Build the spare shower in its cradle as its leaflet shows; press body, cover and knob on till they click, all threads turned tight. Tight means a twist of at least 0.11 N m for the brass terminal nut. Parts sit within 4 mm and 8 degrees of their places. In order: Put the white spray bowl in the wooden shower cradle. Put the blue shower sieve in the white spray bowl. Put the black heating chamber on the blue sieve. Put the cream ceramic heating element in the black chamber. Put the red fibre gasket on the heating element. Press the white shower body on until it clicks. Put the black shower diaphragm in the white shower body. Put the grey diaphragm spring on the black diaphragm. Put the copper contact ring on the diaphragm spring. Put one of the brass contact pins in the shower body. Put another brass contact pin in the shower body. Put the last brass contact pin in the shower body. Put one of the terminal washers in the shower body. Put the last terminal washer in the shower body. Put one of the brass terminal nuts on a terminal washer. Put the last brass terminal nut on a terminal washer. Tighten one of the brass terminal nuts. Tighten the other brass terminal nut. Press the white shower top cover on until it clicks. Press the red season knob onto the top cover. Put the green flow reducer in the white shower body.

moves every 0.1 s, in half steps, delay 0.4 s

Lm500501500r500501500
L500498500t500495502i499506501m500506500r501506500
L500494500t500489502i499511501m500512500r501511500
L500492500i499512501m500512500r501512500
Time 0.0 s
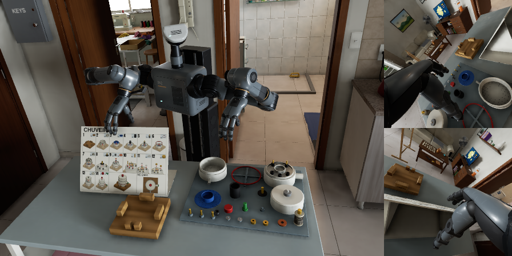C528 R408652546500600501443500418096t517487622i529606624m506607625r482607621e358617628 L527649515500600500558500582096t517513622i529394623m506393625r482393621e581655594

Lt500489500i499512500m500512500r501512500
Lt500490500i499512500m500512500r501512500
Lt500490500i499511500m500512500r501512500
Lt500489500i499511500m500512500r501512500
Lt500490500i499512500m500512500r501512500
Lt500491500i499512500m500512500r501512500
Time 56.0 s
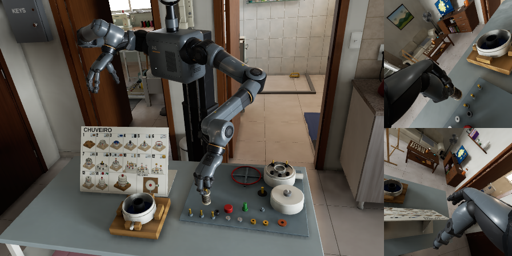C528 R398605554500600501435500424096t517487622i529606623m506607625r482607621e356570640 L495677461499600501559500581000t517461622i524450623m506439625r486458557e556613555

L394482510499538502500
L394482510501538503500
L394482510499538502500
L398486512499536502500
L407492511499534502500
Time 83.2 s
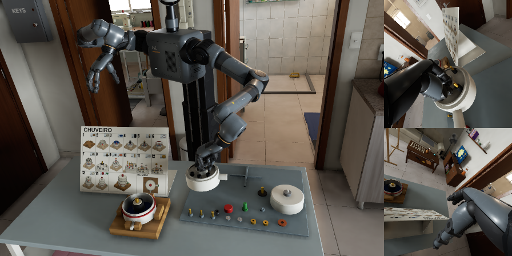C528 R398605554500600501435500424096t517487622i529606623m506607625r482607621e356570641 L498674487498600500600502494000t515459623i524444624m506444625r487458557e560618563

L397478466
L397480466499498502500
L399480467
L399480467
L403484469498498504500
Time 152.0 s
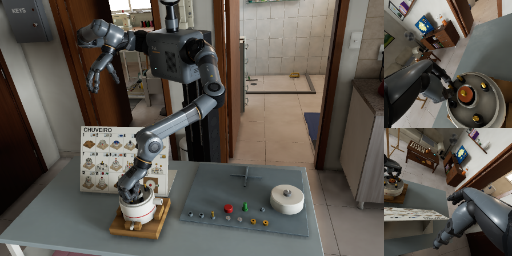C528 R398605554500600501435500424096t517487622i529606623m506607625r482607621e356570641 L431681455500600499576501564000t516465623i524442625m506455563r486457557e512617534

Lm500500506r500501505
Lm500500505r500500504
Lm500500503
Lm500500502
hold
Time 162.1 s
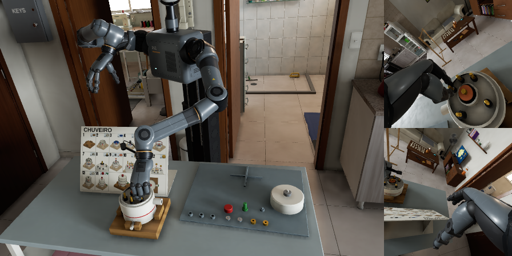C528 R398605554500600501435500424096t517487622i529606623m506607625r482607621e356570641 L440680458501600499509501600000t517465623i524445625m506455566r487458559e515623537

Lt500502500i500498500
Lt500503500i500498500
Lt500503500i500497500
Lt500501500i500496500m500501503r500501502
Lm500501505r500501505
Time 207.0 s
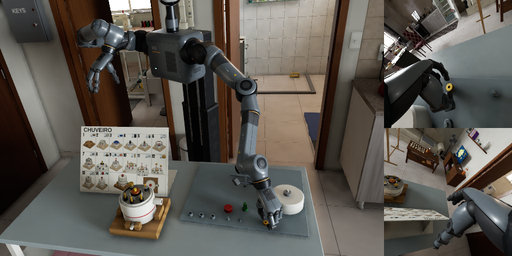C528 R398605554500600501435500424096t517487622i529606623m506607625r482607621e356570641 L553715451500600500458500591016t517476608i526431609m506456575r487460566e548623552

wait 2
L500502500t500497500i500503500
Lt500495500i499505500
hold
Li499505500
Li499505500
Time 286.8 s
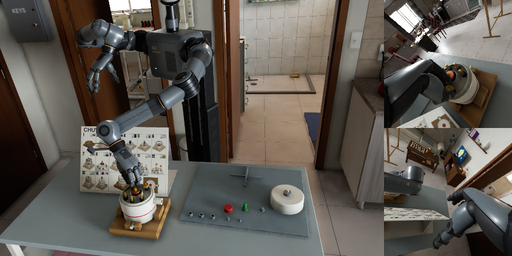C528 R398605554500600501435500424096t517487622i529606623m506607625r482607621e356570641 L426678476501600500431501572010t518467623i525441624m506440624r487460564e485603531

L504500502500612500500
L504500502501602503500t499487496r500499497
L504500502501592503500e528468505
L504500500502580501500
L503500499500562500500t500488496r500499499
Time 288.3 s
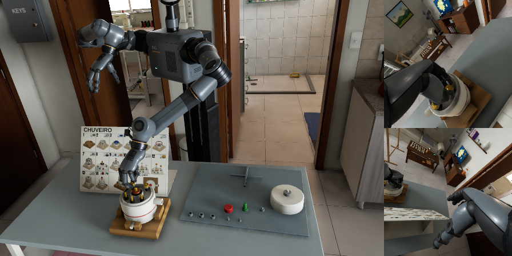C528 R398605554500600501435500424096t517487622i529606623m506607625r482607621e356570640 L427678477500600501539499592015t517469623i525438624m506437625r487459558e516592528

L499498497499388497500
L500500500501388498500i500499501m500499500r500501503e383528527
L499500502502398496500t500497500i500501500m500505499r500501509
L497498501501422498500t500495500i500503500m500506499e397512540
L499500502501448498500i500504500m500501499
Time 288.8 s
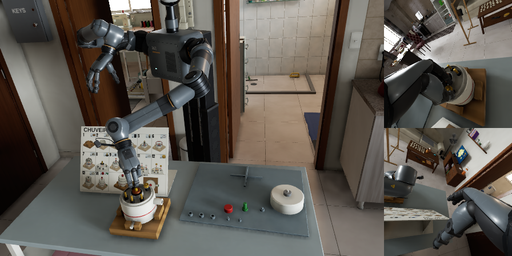C528 R398605554500600501435500424096t517487622i529606623m506607625r482607621e356570640 L426678476499600500440499580016t517470623i525438624m506436625r487459558e495602529

L500498500500474500500t499500500i500501500m500501499
Lt501494498m500504498r500500499
Lt501489496i500503498m500507497r500500497
Lm500506498
Lt501490497i500504499m500506498r500500497
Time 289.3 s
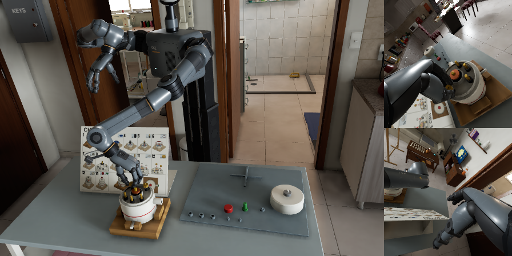C528 R397605554500600501435500424096t517487622i529606623m506607625r482607621e356570640 L426678476500600501402500520013t517468624i525440625m506438625r487460567e469607538

Lr500500497
Lr500500497
L502496501r500500497
hold
Lr500499497
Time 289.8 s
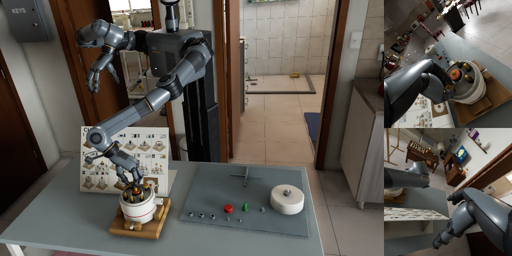C528 R398605554500600501435500424096t517487622i529606623m506607625r482607621e356570640 L426679476500600501402500519011t517466623i525440624m506439624r487460563e467607539

hold
hold
L500498500500510500500r500499498
L499498502500528500500
L501496503498556499500e574482461
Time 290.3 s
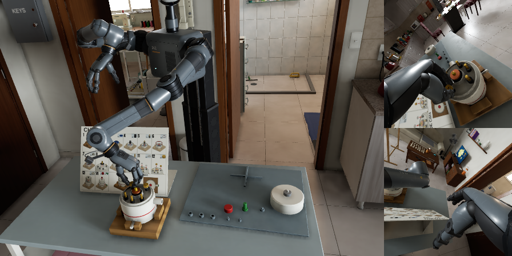C528 R398605554500600501435500424096t517487622i529606623m506607625r482607621e356570640 L426678476500600501402500519011t517467623i525440624m506439624r487459559e468607539

L501496503498582499500
L503498503500598500500t501489497i500505498m500506498r500499500
L503498503502608501500t501487496m500507497e610464474
L500498504501612503500t501486496i500506498m500508497
L500498504501610503500
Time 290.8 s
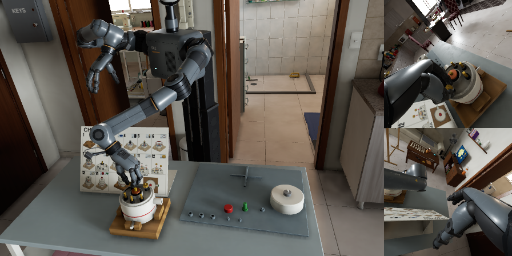C528 R397605554500600501435500424096t517487622i529606623m506607625r482607621e356570641 L426678476501600500412501547010t518466623i525440624m506439624r487458556e476605534

L501498503499612502500e591466501
L502496501499612502500
L502496501499608502500
L502498501501602503500
L500498500502594501500e512458498
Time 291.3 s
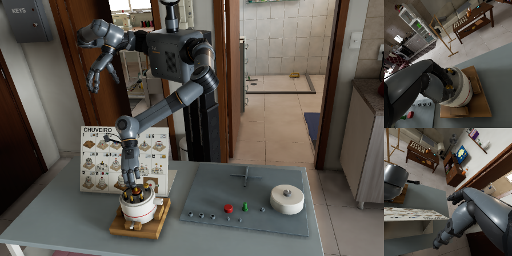C528 R398605554500600501435500424096t517487622i529606623m506607625r482607621e356570640 L426679477501600500494500600010t518466623i525440624m506439625r486457556e504598528

L500498500499574502500
Re499502502 L501496498499548502500t500490497i500505499m500506498e482462497
L499496497501508503500t500497499i500501499m500502499
L496496498502470501500t500501500i500499500m500499500
Re501500498 L498498499500436500500t500501500i500499500m500499500e516546502
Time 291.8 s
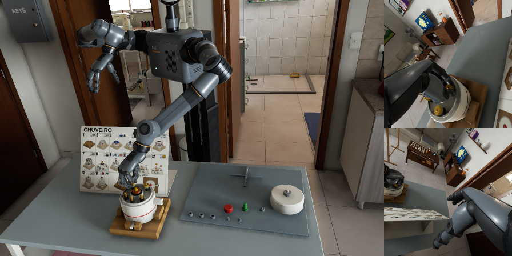C528 R398605554500600501435500424096t517487622i529606623m506607625r482607621e356570640 L427679477501600500577499564009t518465623i525440624m506439625r486457556e517589529

L498498499498412499500t500501500i500498500m500498500
L499498497498400499500t500501500i500497500m500498500
L497498497500392500500
L496500498500388500500t500501500e425532493
L496502498499386497500i500501500
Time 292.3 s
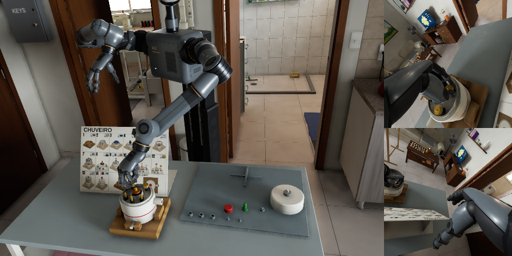C528 R398605554500600501435500424096t517487622i529606623m506607625r482607621e356570641 L427678477501600501563499578014t518468624i525438624m506437625r486457556e517589529

L497500497499388497500e399530504
L499500497501388498500
L501500498501390498500
L500500500502392496500t499500500i500499501m500502500r500501502e382524534
L499500502502408496500i500503501m500506500r500503510
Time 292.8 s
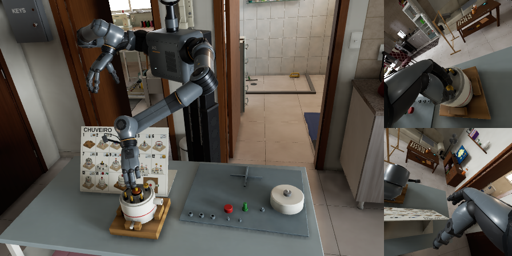C528 R398605554500600501435500424096t517487622i529606623m506607625r482607621e356570640 L426678476499600500467499594017t518469624i525437624m506436625r486457556e503599528

L497498501501434498500i500504500m500506499
L499500502501474498500t500498500i500501500m500502499
L501498503500514500500t500493498i500502499m500502498r500500501
L501498503500552500500t501488496i500504498m500505497r500500497e568482467
L502498501500582500500
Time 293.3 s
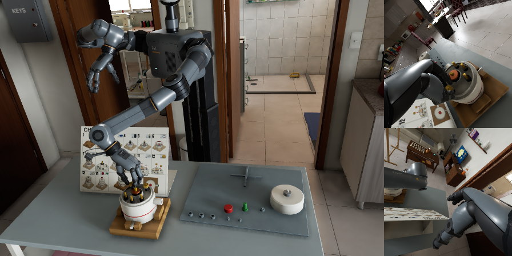C528 R398605554500600501435500424096t517487622i529606623m506607625r482607621e356570640 L426678476500600500404500529015t517470624i525438625m506438626r487460562e475606535

L503498503500600500500t501488496i500505498m500507497r500500497e608464464
L502498505499608502500t501487496r500500497
L500498504499610502500t500488496
L501498503500612500500i500505498m500507497r500500497e600466494
L501498503500612500500
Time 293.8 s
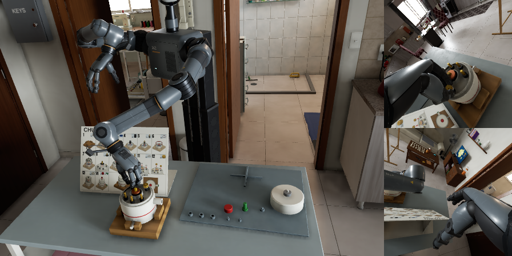C528 R398605554500600501435500424096t517487622i529606623m506607625r482607621e356570641 L426678476501600500422500563010t518466623i525440624m506439624r487460563e481604532

L501498503501612503500r500499497e580468505
L502496501501608503500
L502496501499598502500
L502498501499590502500r500499499e517466501
L501498498501574503500
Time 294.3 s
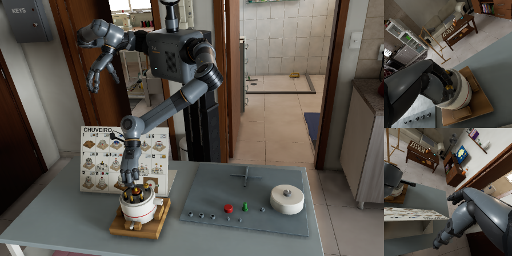C528 R398605554500600501435500424096t517487622i529606623m506607625r482607621e356570640 L426679477501600500515500599010t518466623i525440624m506439624r487460559e508595528

L501498498501552503500t500490497i500504499
L499496497500516500500t500496499i500502500m500503499
L498498499500478500500t500501500i500499500m500499500r500501500
Re500500500 L498498499500440500500i500499500e517542505
L499498497500412500500t500501500i500498500m500498500
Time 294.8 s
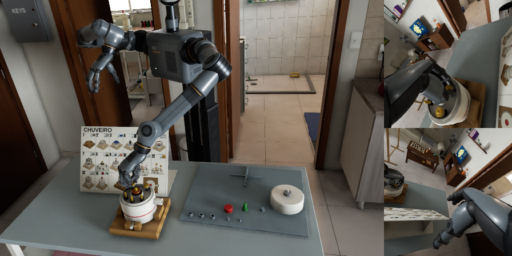C528 R398605554500600501435500424096t517487622i529606623m506607625r482607621e356570640 L427679477500600500582500557010t518466623i525440624m506439624r487458557e516587528

L499498497500398500500
L496498498498390499500
L496500498498388499500e427534494
L497502497498388499500
L497500497501388498500e402530503
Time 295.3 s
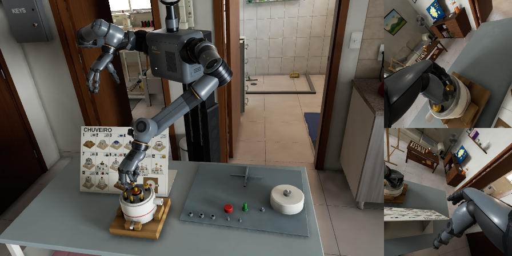C528 R398604554500600501435500424096t517487622i529606623m506607625r482607621e356570640 L427678477500600501549499587015t517468623i525438624m506437625r487459557e517592529

L501502498502388496500t501498499i500501500
L499500497502388496500e385524522
L500502500501390498500
L500498500501406498500t499502501i500503501m500505500r500501510e390510537
L499500502501432498500t499503501
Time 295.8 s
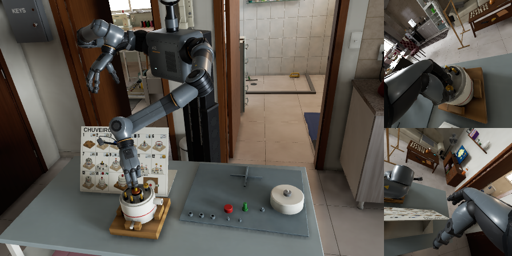C528 R398605554500600501435500424096t517487622i529606623m506607625r482607621e356570640 L426678476499600500450499587016t517469623i525438624m506436625r487459557e498601528

L500496500501460498500t499503501i500499500m500502500
L501500503501484498500t500495499i500501499m500502498r500499502
Lt501489497i500504498m500504497r500500498
Lt500492498i500503499m500503498r500500497
L500498500500500500500t500493498i500503499r500500497
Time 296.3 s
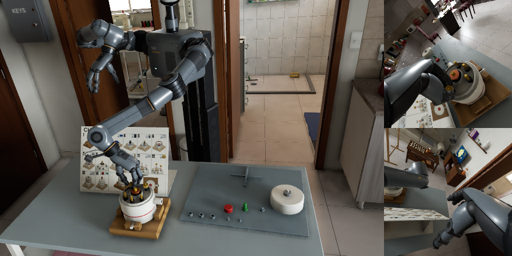C528 R398605554500600501435500424096t517487622i529606623m506607625r482607621e356570640 L426678476500600500402500522014t517470623i525440625m506439625r487460566e471606537

L500498500500510500500t500492498i500504499m500503499r500500497
L500498500500528500500t501491498i500505499m500505499r500500497
L502498501499552502500r500500497
L502498501499580502500t501491498i500506498m500506498r500500497e596474457
L501498503500598500500t501489497i499507498
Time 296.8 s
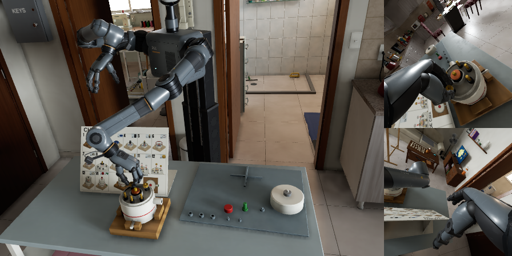C528 R398605554500600501435500424096t517487622i529606623m506607625r482607621e356570640 L426678476500600501402500519012t517468623i525440624m506439624r487460563e467607539

L501498503500606500500t500487496m500506497r500499498
L499498502499610502500r500499498e603464482
L499498502499612502500
L501498503499612502500t500487496r500499499
L501498503501612503500e582466506
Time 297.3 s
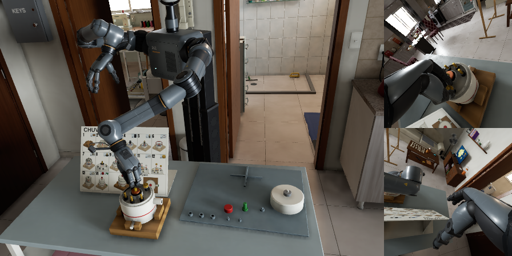C528 R398605554500600501435500424096t517487622i529606623m506607625r482607621e356570641 L426678476501600500435500576010t518468623i525441624m506441624r487460559e486602530

L501498503502608501500
L501498503499598502500i499507497r500499499
L500500500499590502500
L500498500502574501500
Re502500501 L500498500501556503500t500489497e480460496
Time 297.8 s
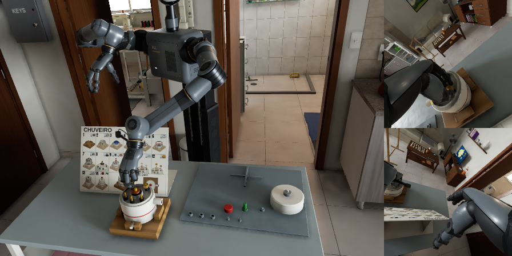C528 R398604554500600501435500424096t517487622i529606623m506607625r482607621e356570640 L426678477501600500533499595010t518467623i525441625m506440624r487458557e511593528

L499498497499520502500t500495499i500503499m500503499
L499496497500482500500t501500500i500499500m500499500
Re500500500 L498498499500446500500t500501500i500498500e518540503
L499500497500418500500t500501500i500498500m500498500
L499500497500400500500t500501499i500498500
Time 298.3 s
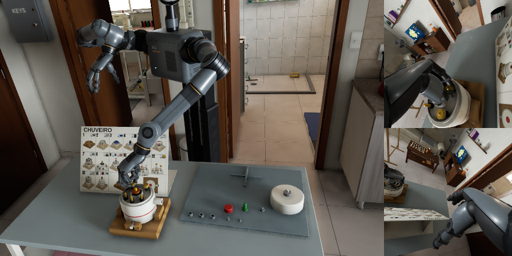C528 R398605554500600501435500424096t517487622i529606623m506607625r482607621e356569641 L427679477500600500585500553010t517467623i525442624m506440624r486457556e514585528

L497498497498392499500
L497500497498388499500i500499500m500499500
L497500497498388499500e419528497
L498500499501388498500
L499498497502386496500
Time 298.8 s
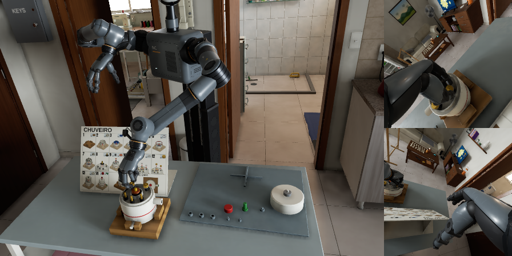C528 R398604554500600501435500424096t517487622i529606623m506607625r482607621e356570641 L426678477500600501535499594015t517470623i525439624m506437624r486457556e515593528

L500500500502388496500r500500501
L500500500501390498500i500499500r500501502e384524530
L501502503501402498500t500498501i500503500m500504500r500502510
L499500502502428496500
L498500504501462498500t500497501m500499500r500501507
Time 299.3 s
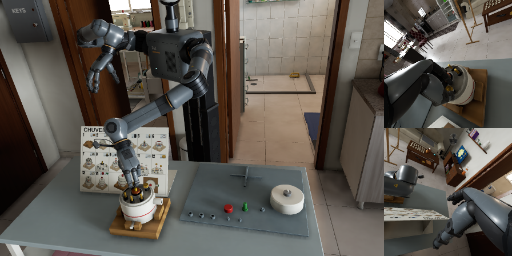C528 R398605554500600501435500424096t517487622i529606623m506607625r482607621e356570641 L426678476499600501436499577016t517470623i525438624m506437624r486457556e493602529

L498498504498502499500t500499500i500499500m500501500
L501498503498540499500t500494498i500502499m500505498r500500499e553482470
L502498501500572500500t500491497i500505499m500508498r500500497
L501498503500590500500t501489496i499506498m500507497
L501498503500602500500t501487496i500506498m500507497r500500497
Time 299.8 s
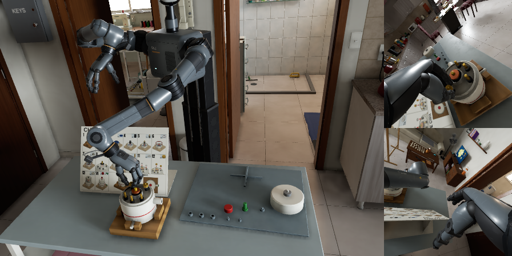C528 R397605554500600501435500424096t517487622i529606623m506607625r482607621e356570641 L426678476500600500403500526014t517468624i525439625m506436625r487460567e471607537

L501498503500608500500r500500497e603464480
L501498503499612502500r500500497
L503498503499612502500r500500497
L504498502500612500500t500488496r500500497e585470503
L502498501502610501500
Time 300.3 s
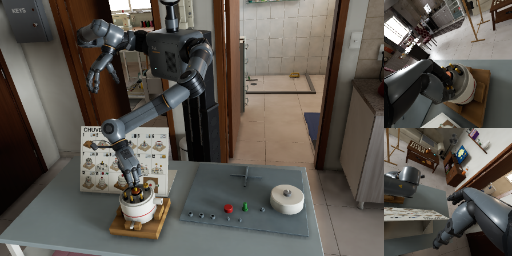C528 R398605554500600501435500424096t517487622i529606623m506607625r482607621e356570641 L426679476501600500446500584010t518466623i525441624m506439625r487460563e490602529

L502498501501602503500r500499498e548470505
L503498499501592503500
L503498499499580502500
L501498498499562502500r500499499
L501498498499532502500t500494498i500503499m500504498e482470497
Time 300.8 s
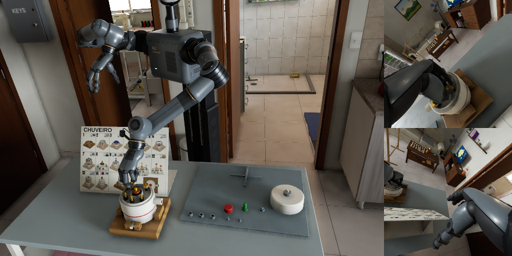C528 R398605554500600501435500424096t517487622i529606623m506607625r482607621e356570641 L426679477501600500545499589010t518466623i525441624m506439625r487460558e513593528

L499498497500492500500t500499500i500501500m500501500r500501500
Re500498500 L498498499501454498500t500501500i500499500m500499500r500501501e516534502
L498498499500422500500t500501500i500498500m500498500
L499498497499402502500t500501500i500497500m500498500
L497498497499392502500
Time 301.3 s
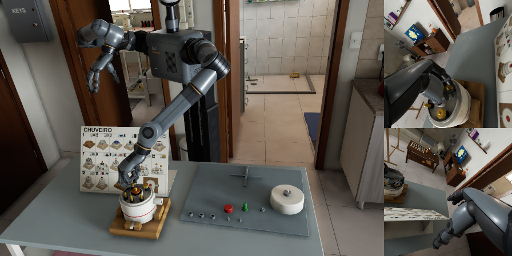C528 R398604554500600501435500424096t517487622i529606623m506607625r482607621e356570641 L427679477500600500584500554010t518466623i525441624m506439625r487458557e515585528

L497500497498388499500
L497500497499388497500e415534495
L497500497501388498500
L497498497501386498500e397530509
L501500498499388497500
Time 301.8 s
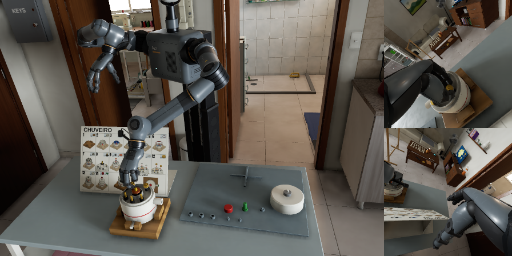C528 R398604554500600501435500424096t517487622i529606623m506607625r482607621e356570641 L427678477500600501519499598016t518469623i525438624m506436625r487459558e513595528

L500500500499392497500
L499502502501400498500t499498500i500501500m500504499r500501509e384512534
L499500502501422498500t499496500i500503500m500506499
L498496499501446498500m500501499
L501498503501470498500t500501500i500503501
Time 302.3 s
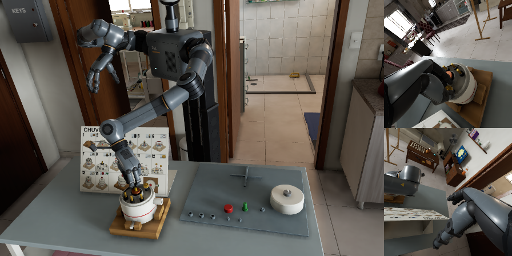C528 R398605554500600501435500424096t517487622i529606623m506607625r482607621e356570641 L426679476499600500425499566016t518469623i525437624m506436625r487459558e489604530

Lt501497499i500499500m500503499
Lt501491498i500502499m500507499r500500498
Li500503498r500500497
L500498500500504500500t501489497i500504499m500506498r500500497
L500500500500518500500i500504499r500500497
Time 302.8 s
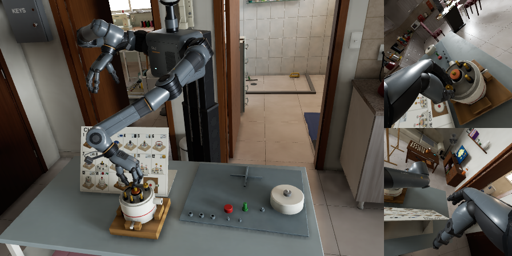C528 R397605554500600501435500424096t517487622i529606623m506607625r482607621e356570641 L426679476500600500402500518014t517468624i525439625m506437624r487460567e467607539

L500500500500538500500r500500497
L500498500500566500500r500500497e583476461
L502498501499586502500t500489496i500505498m500506497r500500497
L501498503499600502500t500488496i500506498m500507497r500500497
L501498503499608502500t500486496i499507498r500499497e603464475
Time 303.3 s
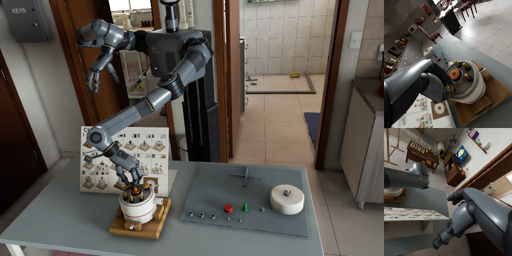C528 R397605554500600501435500424096t517487622i529606623m506607625r482607621e356570641 L426679476500600500404500527011t517466623i525439624m506439625r487460563e469607538

L501498503500610500500t500486495m500507497
L501498503500612500500r500499499
L501498503501612503500r500499499e591470501
L501498503501612503500
L502498501499606502500e554470505
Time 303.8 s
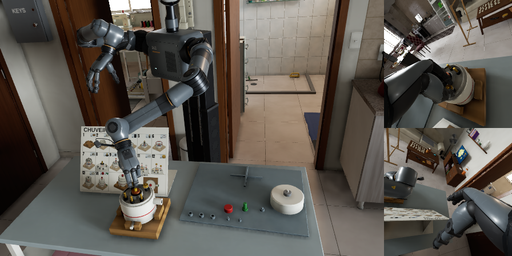C528 R398605554500600501435500424096t517487622i529606623m506607625r482607621e356569641 L426679476501600500459500591010t517466623i525440624m506439625r487459558e494599528

L502498501499598502500
L500498500502586501500
L500498500502568501500
L499498497499540502500t500492498i500504499m500505498r500499500e484470498
L499498497499500502500t500498500i500501500m500501500r500499500
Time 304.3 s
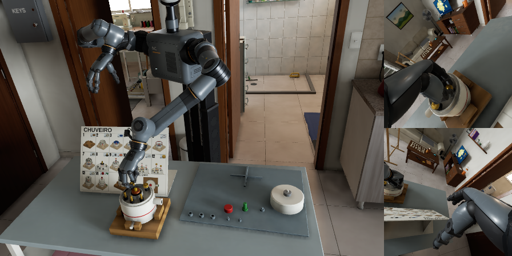C528 R398605554500600501435500424096t517487622i529606623m506607625r482607621e356570641 L427679477501600500556500583010t517465623i525439624m506439625r487458557e515591528

L498498499500462500500t500501500i500499500m500499500r500501500
L498498499500432500500i500498500m500498500r500501500
L498498499500414500500t500501500i500497500m500498500
L497498497500400500500t500501500e467528495
L497498497500390500500
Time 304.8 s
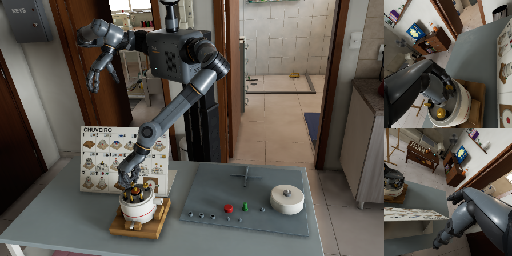C528 R398605554500600501435500424096t517487622i529606623m506607625r482607621e356569641 L427679477501600500581500559012t517467624i525439625m506438625r486457557e515585528

L494498498498386499500e424526495
L499502497499386497500
L499500497499386497500t500501500r500501503
L499500497499386497500r500501504e394532515
L499498497501392498500
